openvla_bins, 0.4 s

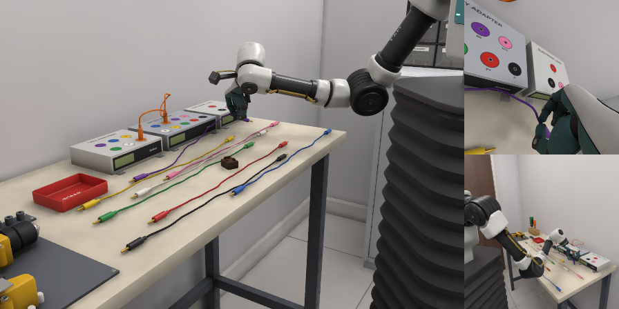R 19 -103 1353, 16 89 44, -43 -34 84, 0, tips 18 36 106, 19 54 108, 7 44 66, -10 42 59, -22 41 53. Base. Camera 390, -1 -94 -33

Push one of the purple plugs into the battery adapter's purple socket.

92 106 115 109 125 183 1 128 128 128 128 128 128 128 128 128 128 128 128 128 128 128 128 128 128
